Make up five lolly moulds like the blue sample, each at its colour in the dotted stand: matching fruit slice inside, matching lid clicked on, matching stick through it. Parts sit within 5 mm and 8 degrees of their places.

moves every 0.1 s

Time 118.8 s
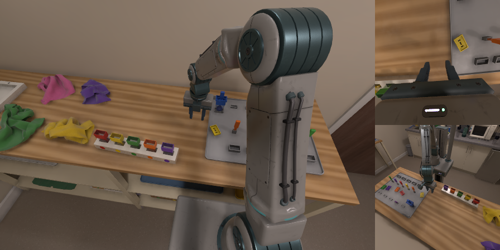C552 R511643374499600500598501481040e531529309

R550502528501499499500
R550503527
R549503527e524511516
R549503527500499500500
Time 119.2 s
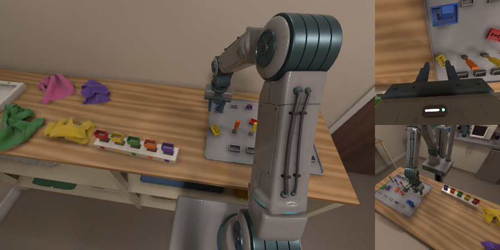C552 R533645386500600500598500483040e541533315

R550503527
R549503527
R549503527
R549504527
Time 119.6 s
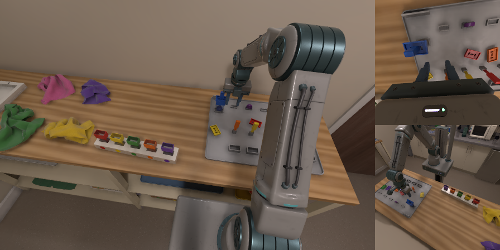C552 R554646397500600500599500483040e551540323

R549505527500499500500
R549506527
R548508526
R542513523501499499500
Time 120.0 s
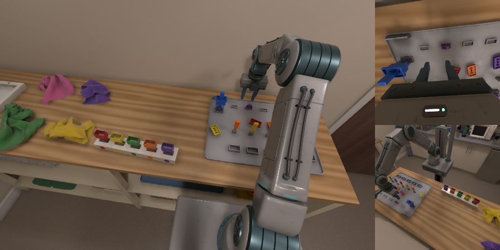C552 R575649409500600499599500484040e561551330

R534517519
R519520511
R507520503
R500515500
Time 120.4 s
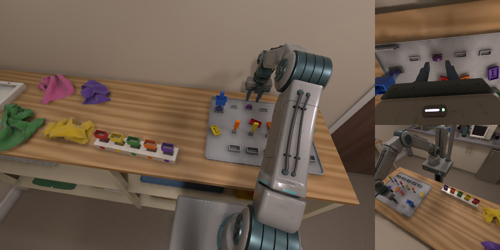C552 R582657413500600500599500485040e566561336

R499509500
hold
hold
hold
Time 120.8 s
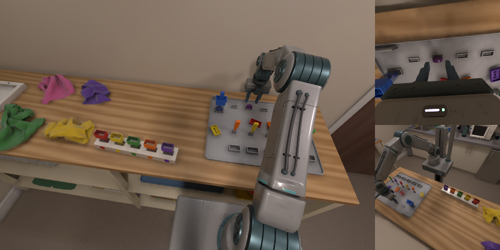C552 R582659413500600500599500485040e566562336

R500506499
R500513499
R500519499
R499521499
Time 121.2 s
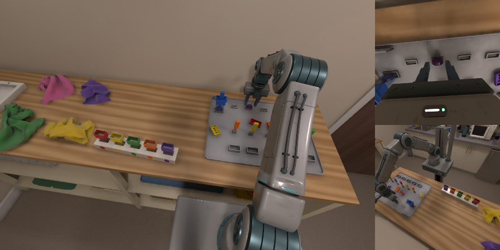C552 R582665412500600500599500485040e566564337

R499517500
R500511500
hold
R500501500
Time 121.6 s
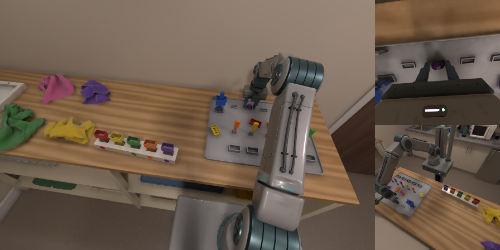C552 R582669413500600500599500485040e566566339

R500500500500500500497
hold
R500500500500500500497
hold
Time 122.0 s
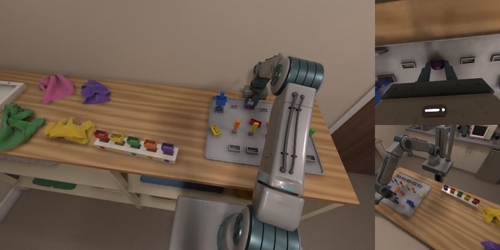C552 R582669413500600500599500485034e566566339

R500499500500500500497
hold
hold
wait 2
R500500500500500500497
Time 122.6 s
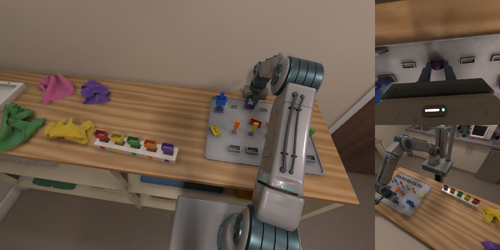C552 R582669413500600500599500485030e566566339

R500500500500500500496
hold
hold
R500497500
R500494500
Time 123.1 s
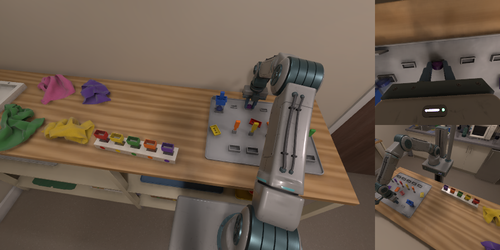C552 R582668413500600500599500485027e566566339

R500489500
R498485498
R488480491
R476478483
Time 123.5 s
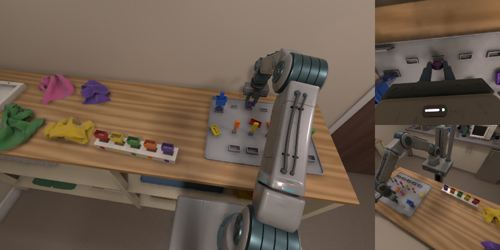C552 R580662411500600500599500485028e564561336

R466479477
R460483473500501500500
R459487471
R458488471
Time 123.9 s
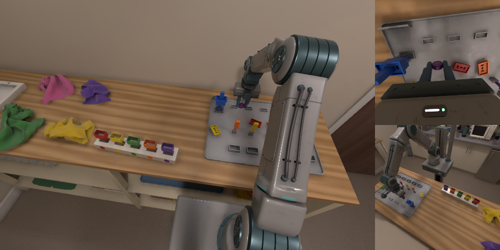C552 R564655400501600501599500484028e556547328

R458489471499501501500
R458489471
R458490470
R457490471500501500500
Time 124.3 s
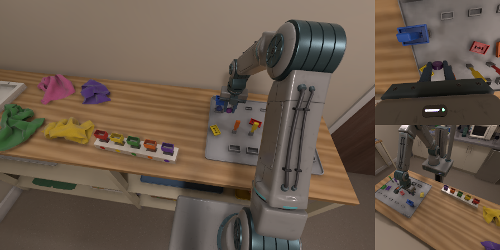C552 R545650387500600500599500483028e547537319

R457490471
R458489471
R458489471499501500500
R458490471
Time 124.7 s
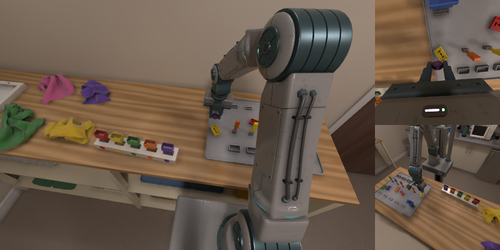C552 R527646375500600500598500482028e538530310

R458490471
R458490471
R457490471500501501500
R457490471
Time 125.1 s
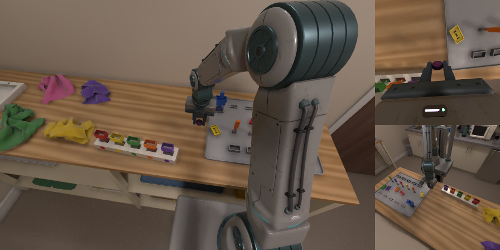C552 R508642362500600500598500481028e531525301

R458490471
R458491470499501500500
R457493471
R458496471
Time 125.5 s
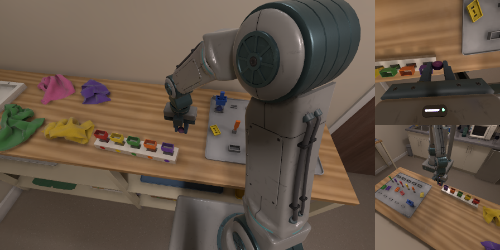C552 R490638349500600500598500480028e526522294

R464502474
R471508480
R483514489
R495517496
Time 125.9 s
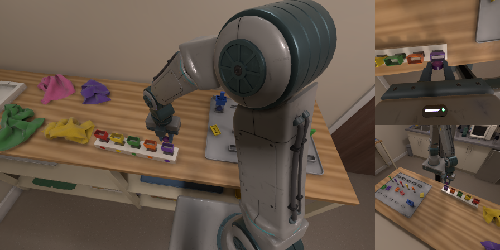C552 R477641341500600500598500480028e520523293

R501512500
R501507500
R500503500
hold
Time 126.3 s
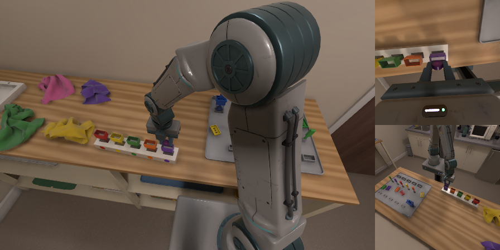C552 R477645341500600500598500480028e519524295

hold
R500500500
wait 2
R502505500
R502510500
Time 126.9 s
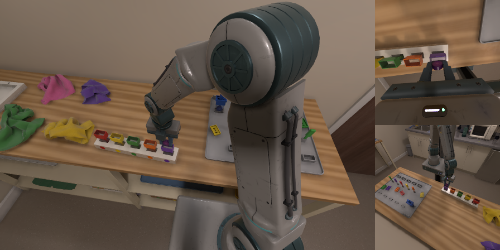C552 R477646341500600500598500480028e519525296

R502511500e499504508
R501509500e499504507
R500505500e499502504
Re499501501
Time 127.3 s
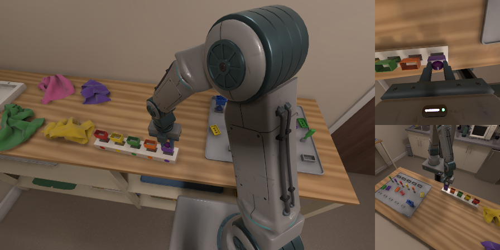C552 R478650341500600500598500480028e518526298

R500500500
hold
R501500500500500500512
hold
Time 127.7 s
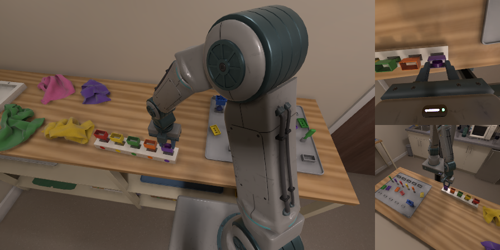C552 R478650341500600500598500480040e518526298

hold
hold
hold
hold
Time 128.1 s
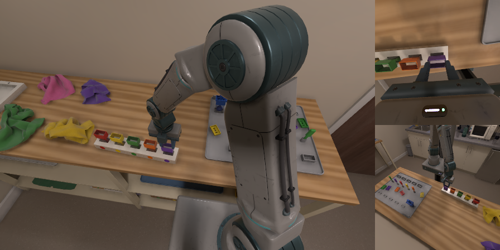C552 R478650341500600500598500480040e518526298

hold
R500492500
R502484501
R516481506501498500500
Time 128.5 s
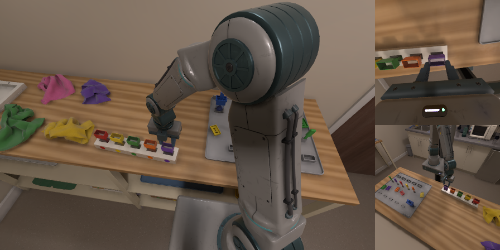C552 R479645341500600500598500480040e519525297

R531483513501495500516
R543488518501490500500
R548493520501486500500
R549497521502483499500
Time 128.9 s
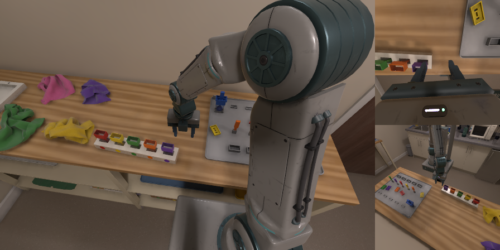C552 R498641349500600502600500497056e528522294

R549498522502482499500
R550499522502482500500
R550499521503482501500
R550499521503482500500
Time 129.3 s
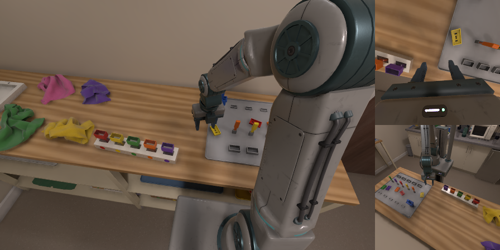C552 R519640358498600505597501524056e538521295

R549499521502482500500
R549500522502482500500
R550500521502482501500
R550500520502482501500
